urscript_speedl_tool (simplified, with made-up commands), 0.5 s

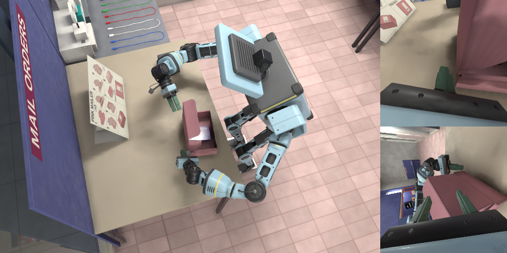R -31 1441 773, 40 45 -79, -35 88 32, 61. L 3 1631 604, -27 56 78, 96 26 14, 0. Base. Camera 1682, 2 91 42, 100 -3 0

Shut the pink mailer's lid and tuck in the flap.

right: speedl(in_tool([0.040, -0.106, 0.098, -0.66, -0.18, -1.33]), a=5)
right: rq_move(92)
left: speedl(in_tool([0.000, 0.000, 0.000, 0.00, 0.00, 0.00]), a=5)
left: rq_move(255)
set_base([0.000, 0.000, 0.000])
